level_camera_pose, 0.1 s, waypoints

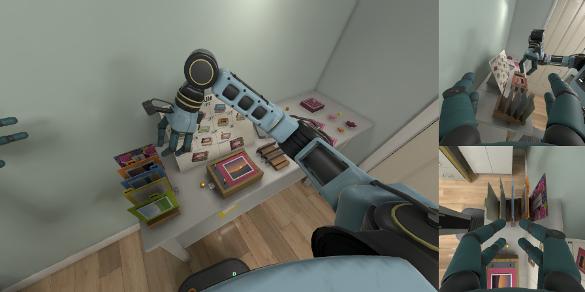R -135 328 282, -46 86 -21, -48 -4 87, 20, tips 19 -17 132, 19 19 131, -19 18 131, -19 -18 132. L -428 227 213, 83 15 53, 55 -26 -79, 112, tips 19 66 131, 19 -66 131, -19 -66 131, -19 66 131. Base. Head -20 49. Camera 591, 0 75 66, 100 0 0
R466582320454586479452496587020t500500500i500500500m500500500r500500500 L393557303583515553555474421112t500500500i500500500m500500500r500500500 B500500500 E500500

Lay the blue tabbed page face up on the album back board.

R458584317456587479452497588014t500501500i500497500m500498500r500502500 E501500
